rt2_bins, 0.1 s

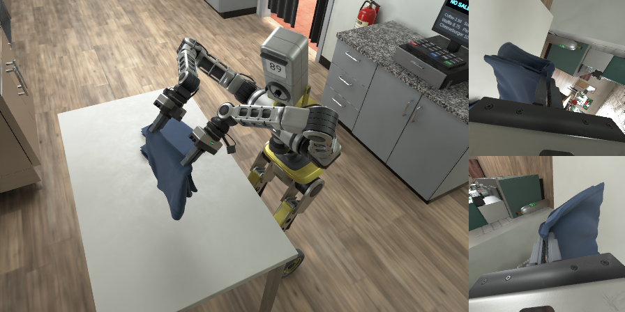R 501 -180 1163, 78 9 -61, -61 -3 -79, 7. L 491 23 1163, 79 -2 -62, 62 3 79, 5. Base. Camera 814 678 1937, -43 -55 -72, -80 59 3

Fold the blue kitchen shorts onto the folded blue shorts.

0 128 128 128 128 128 128 239 128 128 128 128 128 128 255 128 128 128
